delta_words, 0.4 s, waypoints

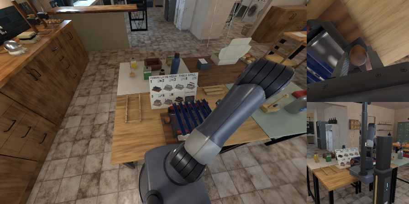R 487 649 406, 0 100 0, 99 0 -17, 43. Base. Head -8 52. Camera 793, 0 79 61, 100 0 0

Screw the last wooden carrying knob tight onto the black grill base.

R right 0 ccw 53 B500500500 E500500
